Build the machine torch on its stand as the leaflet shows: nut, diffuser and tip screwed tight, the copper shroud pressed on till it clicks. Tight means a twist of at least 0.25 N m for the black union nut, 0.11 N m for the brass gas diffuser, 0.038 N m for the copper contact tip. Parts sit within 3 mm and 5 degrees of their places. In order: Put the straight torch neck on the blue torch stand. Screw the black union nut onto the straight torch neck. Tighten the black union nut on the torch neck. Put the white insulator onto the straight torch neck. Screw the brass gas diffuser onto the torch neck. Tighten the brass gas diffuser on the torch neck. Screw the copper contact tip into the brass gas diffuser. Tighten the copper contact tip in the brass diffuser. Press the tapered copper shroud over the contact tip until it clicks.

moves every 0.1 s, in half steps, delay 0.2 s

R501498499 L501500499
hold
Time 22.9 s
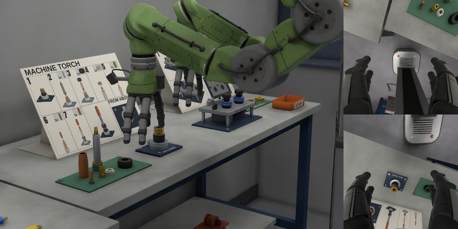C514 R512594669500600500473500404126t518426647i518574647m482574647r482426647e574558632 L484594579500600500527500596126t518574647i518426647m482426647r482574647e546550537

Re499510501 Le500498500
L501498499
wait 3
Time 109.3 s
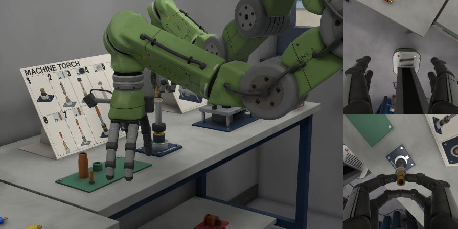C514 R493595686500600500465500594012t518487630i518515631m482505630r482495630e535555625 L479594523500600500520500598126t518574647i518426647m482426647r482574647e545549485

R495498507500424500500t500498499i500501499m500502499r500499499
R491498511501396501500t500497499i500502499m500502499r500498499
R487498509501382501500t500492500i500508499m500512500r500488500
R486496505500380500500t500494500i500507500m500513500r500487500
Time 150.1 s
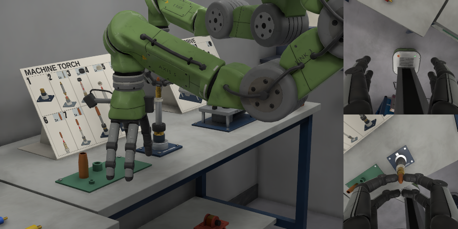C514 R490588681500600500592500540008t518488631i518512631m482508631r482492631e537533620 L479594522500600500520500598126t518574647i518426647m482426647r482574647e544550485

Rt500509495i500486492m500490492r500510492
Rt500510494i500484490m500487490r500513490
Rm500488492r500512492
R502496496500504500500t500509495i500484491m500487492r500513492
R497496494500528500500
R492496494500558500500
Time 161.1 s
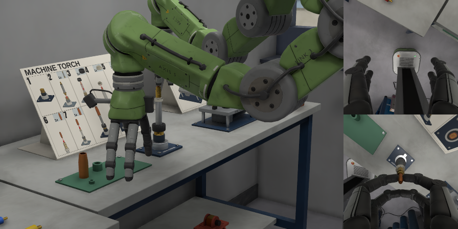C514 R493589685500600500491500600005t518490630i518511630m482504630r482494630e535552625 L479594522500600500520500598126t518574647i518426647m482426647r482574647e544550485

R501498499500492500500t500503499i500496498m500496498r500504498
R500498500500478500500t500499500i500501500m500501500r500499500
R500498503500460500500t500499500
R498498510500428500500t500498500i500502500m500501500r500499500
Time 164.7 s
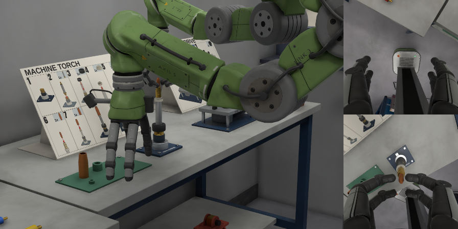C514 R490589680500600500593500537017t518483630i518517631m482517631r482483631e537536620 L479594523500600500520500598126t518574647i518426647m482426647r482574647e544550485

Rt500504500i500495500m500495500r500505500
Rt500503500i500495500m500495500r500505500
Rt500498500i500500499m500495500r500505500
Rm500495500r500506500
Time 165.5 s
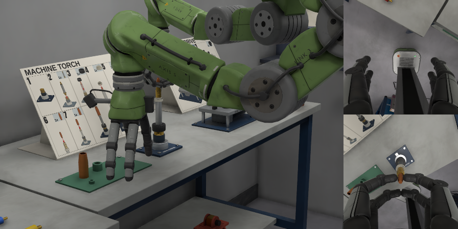C514 R490589680500600500593500537009t518487630i518512631m482507631r482493631e537536620 L479594523500600500520500598126t518574647i518426647m482426647r482574647e544550485

R496496496501528501500m500484489
R492496494500556500500t500513492
R486496496500586500500i500479486r500517489
R483498499500606500500
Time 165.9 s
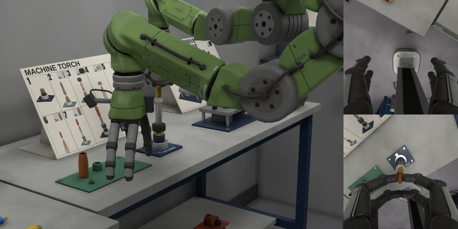C514 R490589680500600500596500530004t518490630i518510630m482505628r482495629e537537619 L479594523500600500520500598126t518574647i518426647m482426647r482574647e544550485

R483498502500616500500
R484498506500618500500
R487498509500620500500
R489498512501620501500
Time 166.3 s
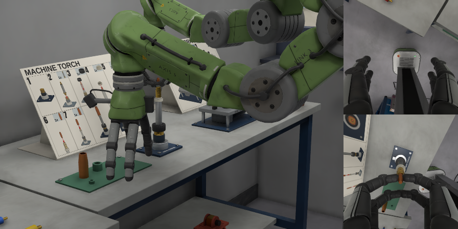C514 R487589680500600500592500460004t518490630i518510631m482505628r482495629e534539621 L479594522500600500520500598126t518574647i518426647m482426647r482574647e544550485

R494498514501618501500
R498498515500618500500
R501498516500618500500
R505498514500620500500
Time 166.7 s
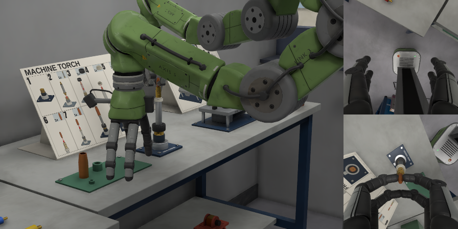C514 R484589683500600500529500404004t519490630i518510631m482505628r482495629e532541624 L479594523500600500520500598126t518574647i518426647m482426647r482574647e544550485

R509498513500618500500
R511498512501618499500
R514498509501620499500
R517498507500618500500
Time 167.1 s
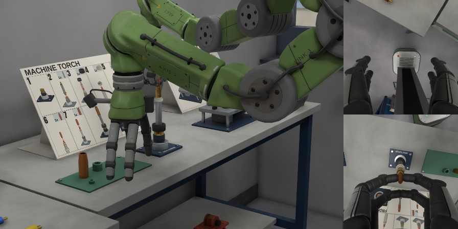C514 R485589687500600499447499415004t519490630i518510631m482505628r482495629e531542627 L479594523500600500520500598126t518574647i518426647m482426647r482574647e544550485

R518498502500618500500
R520498498500618500500
R519498494500620500500
R519498491500620500500
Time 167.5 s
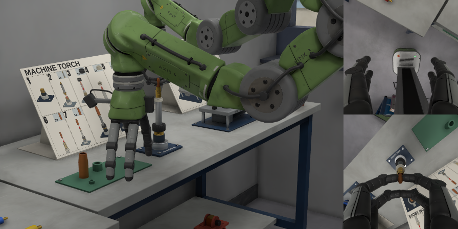C514 R488589689500600500401500485004t519490630i518510631m482505628r482495629e532545628 L479594523500600500520500598126t518574647i518426647m482426647r482574647e544550485

R518498487501618499500
R515498484500616497500
R511498485499604499500
R509498486500590500500
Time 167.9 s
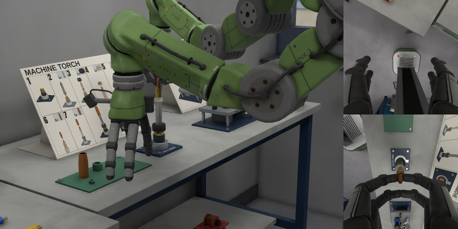C514 R492589688499600500424500565004t518490630i518510631m482505628r482495629e534549627 L479594523500600500520500598126t518574647i518426647m482426647r482574647e544550485

R508498488500568500500
R508498490500548500500
R507498493500526500500
R507498496500510500500
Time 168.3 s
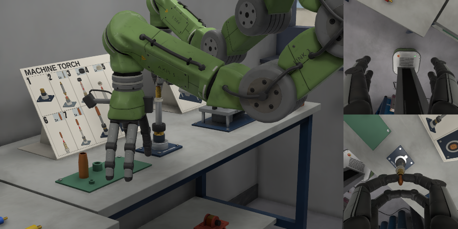C514 R492589685500600500479500598004t518490630i518510631m482505628r482495629e535551626 L479594522500600500520500598126t518574647i518426647m482426647r482574647e544550485

hold
hold
Rt500506496i500488493m500491495r500509495
R506496497t500499500i500499500m500499500r500501500
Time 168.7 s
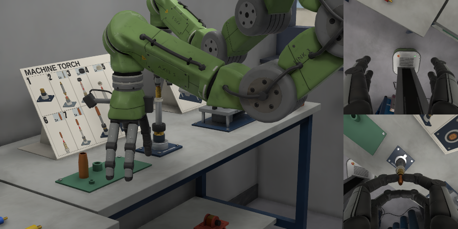C514 R492589685500600500491500600004t518490631i518510631m482505629r482495629e535552625 L479594523500600500520500598126t518574647i518426647m482426647r482574647e544550485

Ri500501500m500501500r500499500
R506494497t500498500i500502500m500501500r500499500
R506490497t500498499i500502499m500502499r500498499
R503486497t500497499i500502499m500502499r500498499
R500480497t500493500i500508499m500509500r500490500
R500476497t500495500i500507500m500510501r500490501
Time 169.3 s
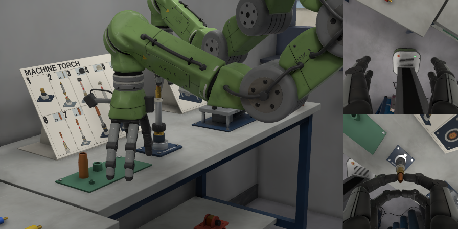C514 R493588685500600500491500600009t518487631i518513631m482508629r482493630e535552625 L480594523500600500520500598126t518574647i518426647m482426647r482574647e544550485

R500472497i500504500m500508502
R502472496r500496501
R503476497
R503484497
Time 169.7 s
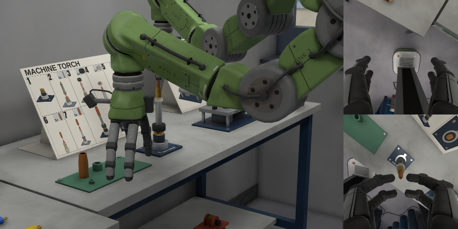C514 R493584685500600500491500600021t518482630i518519631m482517630r482483630e535549626 L479594523500600500520500598126t518574647i518426647m482426647r482574647e544550485

hold
hold
hold
R496488493t500495500i500505500m500506500r500495500
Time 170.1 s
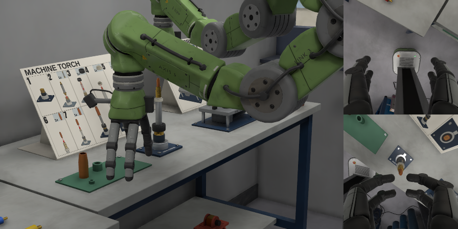C514 R493581685500600500491500600021t518481630i518519631m482518630r482482630e535546626 L479594522500600500520500598126t518574647i518426647m482426647r482574647e544550485

R490480482500498500500t500492501i500507500m500509500r500492500
R474486462500492500500
R456500443500484500500i500504500m500504500
R437520425500470500500t500499500r500498500
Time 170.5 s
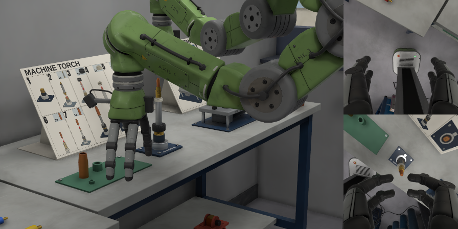C514 R492579684500600500490500600029t518477630i518523631m482522631r482478630e534545625 L479594523500600500520500598126t518574647i518426647m482426647r482574647e544550485

R427534413500460500500
R424548410500454500500
R421552410500452500500
R422556411499452501500
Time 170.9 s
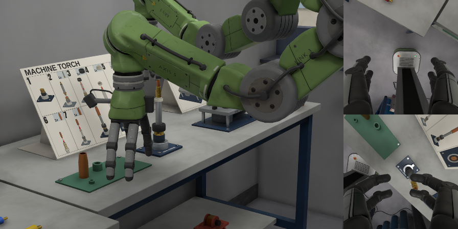C514 R480583669500600500471500596037t518474631i518526631m482526631r482474630e530548618 L479594522500600500520500598126t518574647i518426647m482426647r482574647e544550485

R422558411499454501500
R424564413500454503500
R425566414500452503500
R426568416500452503500
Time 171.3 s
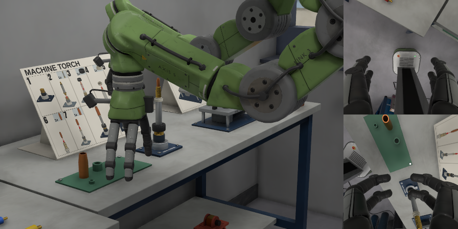C514 R463595651501600500440501580037t518474631i518527631m482526631r482474631e524553609 L479594523500600500520500598126t518574647i518426647m482426647r482574647e544550485

R429570421500456503500
R440566433500464503500
R455558447500472503500
R473546468500482503500
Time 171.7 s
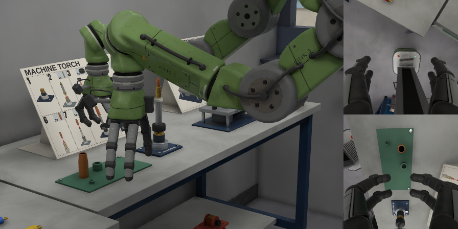C514 R448610633501600500417501556037t518474631i518527631m482526631r482474631e518554602 L479594522500600500520500598126t518574647i518426647m482426647r482574647e544550485

R488532484500492503500
R497516494
hold
hold
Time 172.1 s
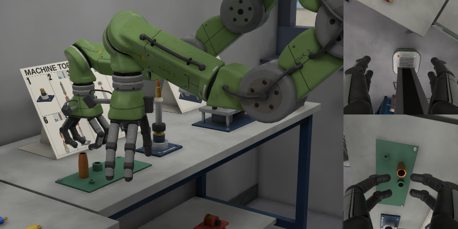C514 R441621625501600500410501543037t518474631i518527631m482526631r482474631e513553599 L479594522500600500520500598126t518574647i518426647m482426647r482574647e544550485

hold
hold
hold
R501498501
hold
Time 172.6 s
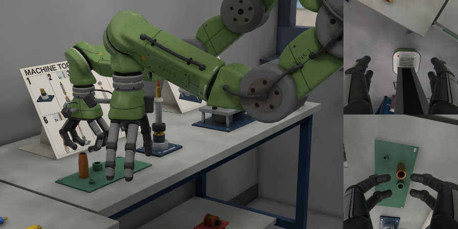C514 R441621625500600500410500543037t518474631i518527631m482526631r482474631e513553599 L479594522500600500520500598126t518574647i518426647m482426647r482574647e544550485

hold
hold
R503508500e500516500
R503522500501500501500e500516500
R503534500
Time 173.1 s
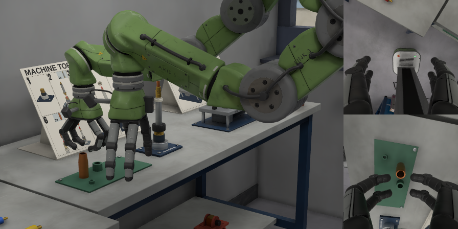C514 R441621625500600500410500543037t518474631i518527631m482526631r482474631e513553600 L479594522500600500520500598126t518574647i518426647m482426647r482574647e544550485

R501536499
R503542497
R501534499
R501518499
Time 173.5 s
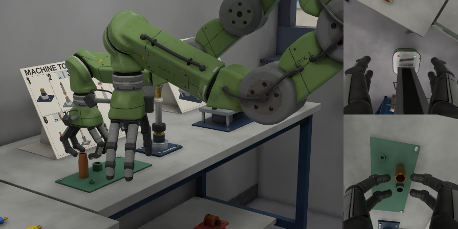C514 R441628626500600500410500543037t518474631i518527631m482526631r482474631e513554600 L479594522500600500520500598126t518574647i518426647m482426647r482574647e544551485

hold
hold
hold
R501498499t500506500i500495500m500495500r500505500
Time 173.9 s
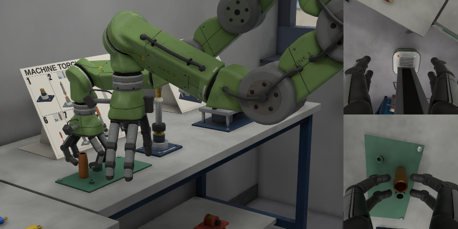C514 R441633626500600500410500543037t518474631i518527631m482526631r482474631e512554600 L479594522500600500520500598126t518574647i518426647m482426647r482574647e544551485

hold
Ri500495500m500495500r500505500
Rt500502500i500495500m500495500r500505500
Ri500495500m500495500r500505500
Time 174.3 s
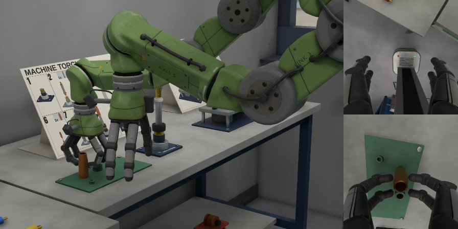C514 R441633625500600500410500543028t518479631i518523631m482522631r482477630e512554600 L479594522500600500520500598126t518574647i518426647m482426647r482574647e544551485

Rt500497500i500498500m500495500r500505500
Ri500500499m500495500r500505500
Rm500495500r500505500
R501498499m500495500r500505500
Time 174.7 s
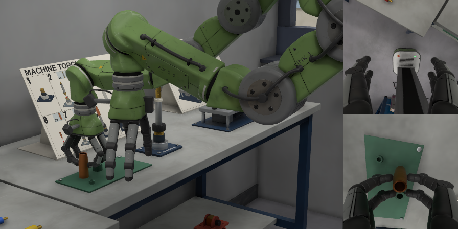C514 R441633626500600500410499543026t518478631i518520631m482517631r482483630e512554600 L479594522500600500520500598126t518574647i518426647m482426647r482574647e544551485

Rm500495500r500505500
Rm500495500r500505500
Rm500495500r500505500
Rm500495500r500505500
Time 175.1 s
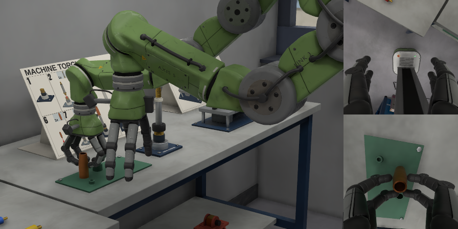C514 R441633626500600500410500543028t518476631i518520630m482511631r482489631e512554600 L479594522500600500520500598126t518574647i518426647m482426647r482574647e544551485

Rt500503500m500498500r500502500
Rt500512496i500489495m500490494r500509494
Rt500518491i500478488m500481485r500519485
Rt500521488i500472482m500475479r500525479
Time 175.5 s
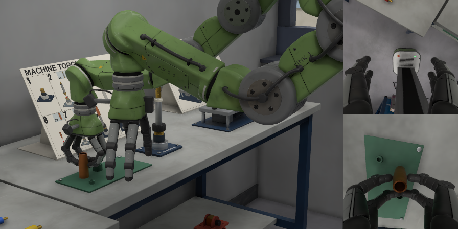C514 R441633626500600500410500543026t518478631i518520630m482507631r482493631e512554600 L479594522500600500520500598126t518574647i518426647m482426647r482574647e544551485

Rt500519489r500524481
R503494500t500520488i500472482m500476481r500524481
R506486503
R511472509i500471481
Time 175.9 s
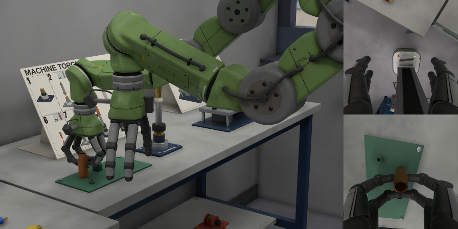C514 R441633626500600500410500543021t518482631i518519630m482505629r482495629e512554600 L479594522500600500520500598126t518574647i518426647m482426647r482574647e544551485

R523456522
R535440539
R547426555
R558416567
